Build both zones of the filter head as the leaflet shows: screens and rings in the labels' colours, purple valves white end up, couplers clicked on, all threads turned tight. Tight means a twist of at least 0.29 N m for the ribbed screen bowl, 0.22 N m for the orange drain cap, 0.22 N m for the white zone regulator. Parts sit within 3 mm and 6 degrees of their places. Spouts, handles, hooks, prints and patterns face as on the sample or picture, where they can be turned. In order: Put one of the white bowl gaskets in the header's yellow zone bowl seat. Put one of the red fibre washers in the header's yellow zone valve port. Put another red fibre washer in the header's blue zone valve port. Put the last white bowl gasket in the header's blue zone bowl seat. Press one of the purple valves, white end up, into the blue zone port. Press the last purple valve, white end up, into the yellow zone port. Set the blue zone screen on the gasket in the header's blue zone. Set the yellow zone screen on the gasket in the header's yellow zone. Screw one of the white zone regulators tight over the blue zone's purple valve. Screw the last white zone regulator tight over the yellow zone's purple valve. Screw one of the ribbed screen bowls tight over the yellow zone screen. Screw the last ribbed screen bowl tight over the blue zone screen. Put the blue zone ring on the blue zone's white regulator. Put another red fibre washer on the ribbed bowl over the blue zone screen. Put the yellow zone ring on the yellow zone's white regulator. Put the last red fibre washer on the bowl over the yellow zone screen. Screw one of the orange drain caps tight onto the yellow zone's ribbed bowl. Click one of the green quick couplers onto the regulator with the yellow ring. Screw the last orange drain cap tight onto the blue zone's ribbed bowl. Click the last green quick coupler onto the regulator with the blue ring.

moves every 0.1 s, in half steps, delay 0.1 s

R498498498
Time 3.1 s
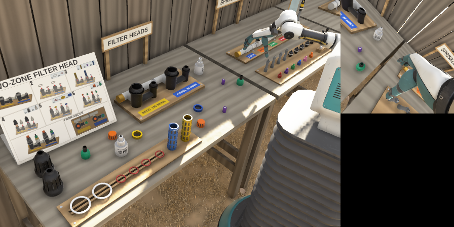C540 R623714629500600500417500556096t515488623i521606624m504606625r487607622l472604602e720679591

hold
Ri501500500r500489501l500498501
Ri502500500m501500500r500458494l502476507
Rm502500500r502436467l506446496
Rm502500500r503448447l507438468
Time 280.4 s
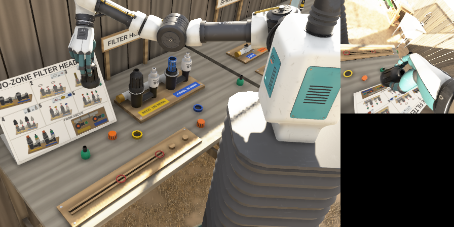C540 R446669509501600500492500400047t515516624i524578625m506578625r490543556l478542550e518630506

B483477422
B484478427
B485480431
B487482439
B488484447
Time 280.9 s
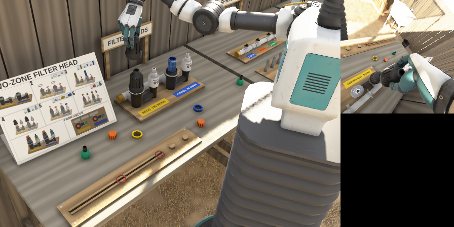C540 R485669562500600499463500407047t515516624i524578625m506578625r490543556l478542550e554630539

B491487458
B494491470
B497495483
hold
hold
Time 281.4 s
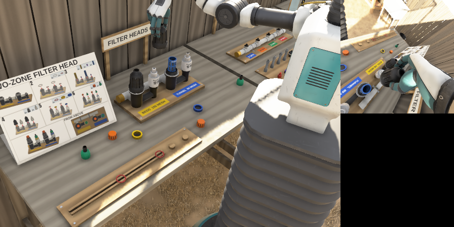C540 R504669579500600499452500412047t515516624i524578625m506578625r490543556l478542550e567630547

hold
hold
hold
hold
hold
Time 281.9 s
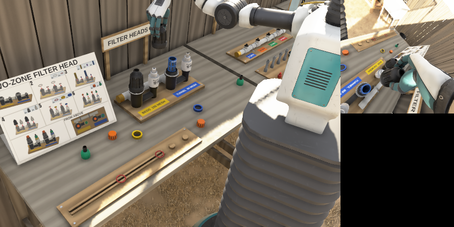C540 R503669578500600500452500412047t515516624i524578625m506578625r490543556l478542550e567630547

hold
hold
hold
R515526501500498500500
R531554509500496500500
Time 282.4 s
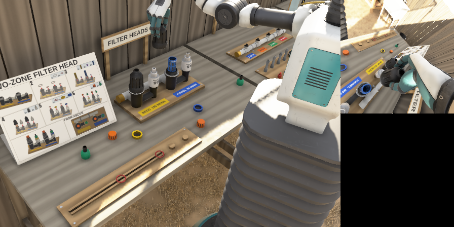C540 R503669578500600500452500412047t515516624i524578625m506578625r490543556l478542550e567630547

R556556522500496500500
R570542529500496502500
R565538526500496502500
R544536515502496500500
R519520504
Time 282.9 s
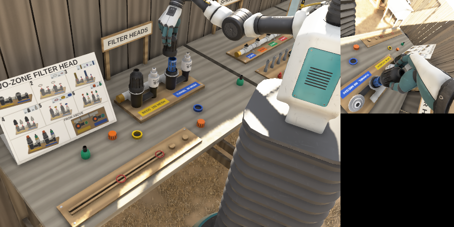C540 R518684585499600500456500410047t515516624i524578625m506578625r490543556l478542550e579645551

R505506497
hold
hold
hold
hold
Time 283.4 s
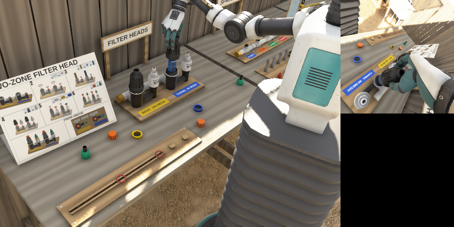C540 R519686586500600500457500410047t515516624i524578625m506578625r490543556l478542550e579646551

hold
R503494495
hold
hold
hold
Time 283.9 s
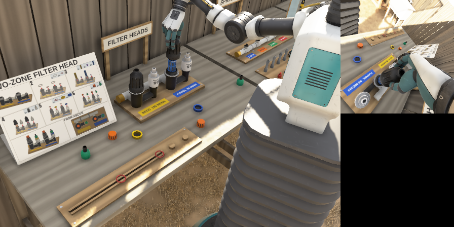C540 R519686586500600500457500410047t515516624i524578625m506578625r490543556l478542550e579646551

R501504496
R501512494
R501528494
R501540496
R501544496
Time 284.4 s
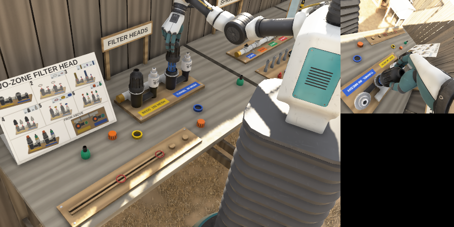C540 R519691585500600500456500410047t515516624i524578625m506578625r490543556l478542550e579647551

R501544496
R503546495
R503542495
R502530498
R502514498
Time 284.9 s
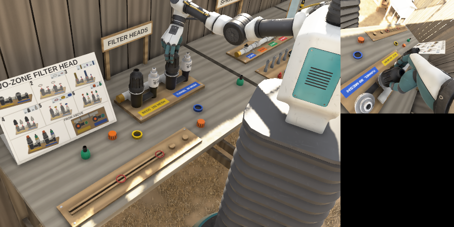C540 R519703585500600500457500410047t515516624i524578625m506578625r490543556l478542550e578647550

R501502496t504531492
R503500495
hold
hold
R503500495500518500500
